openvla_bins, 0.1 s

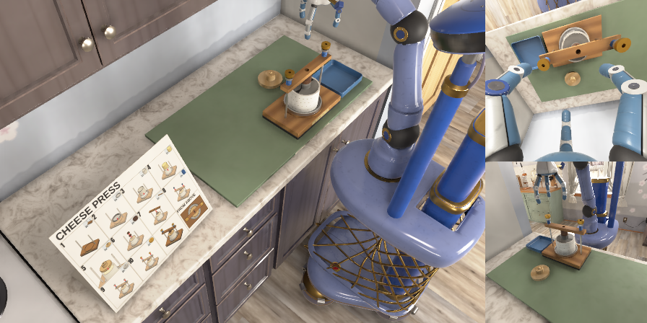R 235 -446 1459, 1 62 79, -100 5 -3, 114, tips 0 -66 147, 56 32 147, -56 32 147. Base. Camera 1231, -1 -62 -78

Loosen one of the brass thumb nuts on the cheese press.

133 123 127 128 155 162 177 128 130 128 126 127 128 130 127 128 128 128 128
